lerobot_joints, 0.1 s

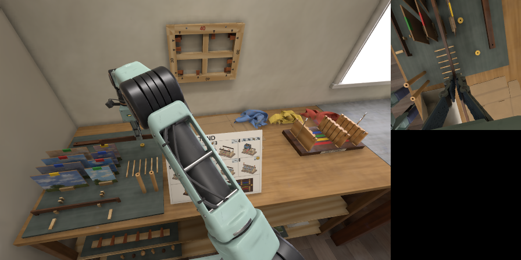R joints -34 50 -12 62 10 69 112, 595 296 211, 1 0 -100, 100 1 1, 5. Torso joints 452. Base. Camera 3 122 746, 74 -11 -67, -15 -99 0
{"j1.pos": -33.8, "j2.pos": 49.9, "j3.pos": -12.0, "j4.pos": 61.7, "j5.pos": 9.7, "j6.pos": 68.7, "j7.pos": 111.8, "grip.pos": 3, "t1.pos": 452.1, "forward.pos": 0.0, "left.pos": 0.0, "turn_left.pos": 0.0}

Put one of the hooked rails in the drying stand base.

{"j1.pos": -29.3, "j2.pos": 49.4, "j3.pos": -12.4, "j4.pos": 63.3, "j5.pos": 9.5, "j6.pos": 67.5, "j7.pos": 106.9, "grip.pos": 0, "t1.pos": 452.1, "forward.pos": 0.0, "left.pos": -0.1, "turn_left.pos": 0.0}
